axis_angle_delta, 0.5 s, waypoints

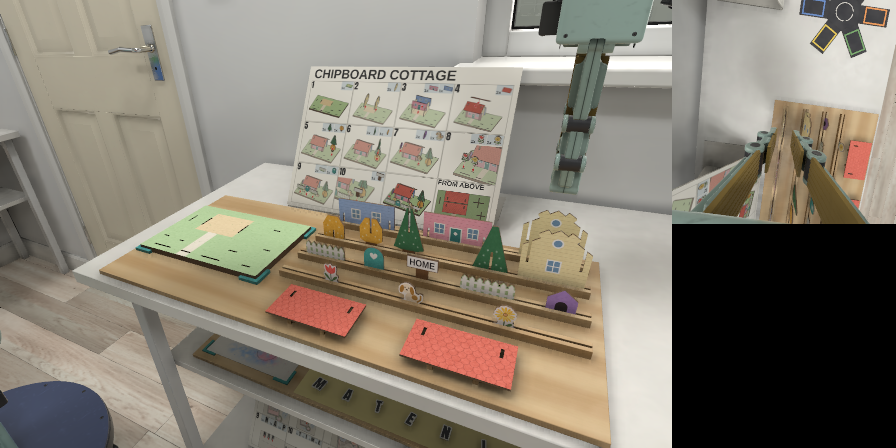R 508 -987 163, 0 0 -100, -100 0 0, 28. Base. Camera -94 -961 382, 77 43 -47, 46 -89 -6

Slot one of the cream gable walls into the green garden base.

position: 0.0 0.0 -3.5
base: 0.0 0.0 0.0
